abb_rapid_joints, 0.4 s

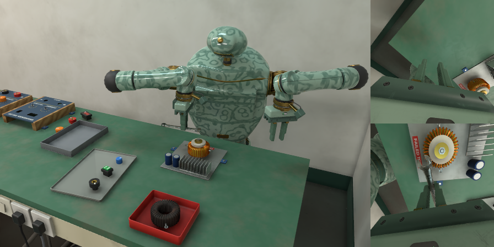R joints 126 44 -81 135 -113 119 -30, 427 -153 106, 0 -1 -100, 99 -13 0, 13. L joints 147 52 -105 123 -102 106 -124, 492 210 127, 1 -2 -100, 37 -93 3, 27. Torso joints 72. Base. Camera 1545 43 694, -88 -15 -45, -17 99 0
T_ROB_R: MoveAbsJ [126.2,43.8,-81.4,134.8,-113.1,118.8,-30.4], vmax, fine, tool0;
T_ROB_R: g_MoveTo 13.3;
T_ROB_L: MoveAbsJ [146.5,52.4,-104.7,123.0,-101.9,105.9,-124.2], vmax, fine, tool0;
T_ROB_L: g_MoveTo 27.3;
Set_torso [72.4];
Set_base [0.0,0.0,0.0];

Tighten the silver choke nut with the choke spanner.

T_ROB_R: MoveAbsJ [126.0,44.0,-81.6,134.8,-113.2,118.6,-31.0], vmax, fine, tool0;
T_ROB_R: g_MoveTo 0.0;
T_ROB_L: MoveAbsJ [150.9,66.7,-110.1,120.3,-109.7,115.0,-129.4], vmax, fine, tool0;
Set_torso [74.1];
